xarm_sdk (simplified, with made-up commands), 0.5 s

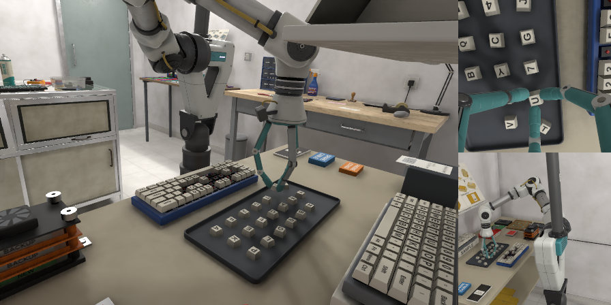R 531 -253 37, 0 0 -100, -81 59 0, 16, tips 0 -15 199, 12 7 200, -12 7 200. Base. Camera 802 -766 300, -60 73 -33, 76 65 7
arm.set_servo_cartesian([531.1, -253.2, 36.7, 180.0, 0.3, -126.2])
arm.set_gripper_position(76)
arm.move_thumb(0.0, -14.6, 199.3)
arm.move_index(11.8, 7.1, 199.5)
arm.move_middle(-12.4, 7.3, 199.5)
base.move(0.0, 0.0, 0.0)

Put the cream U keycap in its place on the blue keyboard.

arm.set_servo_cartesian([455.8, -332.2, 59.5, 180.3, 0.1, -133.2])
arm.set_gripper_position(60)
arm.move_thumb(0.0, -13.9, 199.5)
arm.move_index(9.9, 6.0, 198.8)
arm.move_middle(-10.7, 6.4, 198.9)
base.move(0.0, 0.2, 0.0)
